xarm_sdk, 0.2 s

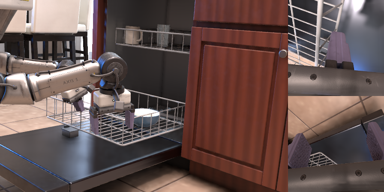R 445 -171 406, 3 12 -99, -86 -51 -8, 94. L 229 288 330, 28 24 -93, -55 -75 -36, 0. Base. Camera 610 -1177 713, -8 98 -21, 99 9 6
right.set_servo_cartesian([445.1, -171.5, 405.6, -175.2, 4.9, -58.8])
right.set_gripper_position(850)
left.set_servo_cartesian([229.1, 287.7, 330.0, -158.8, -4.3, -37.7])
left.set_gripper_position(0)
base.move(0.0, 0.0, 0.0)

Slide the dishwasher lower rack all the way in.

right.set_servo_cartesian([445.8, -171.2, 405.9, -175.2, 4.9, -58.8])
left.set_servo_cartesian([237.7, 299.6, 318.1, -160.3, -4.1, -37.5])
base.move(0.0, -0.1, 0.0)
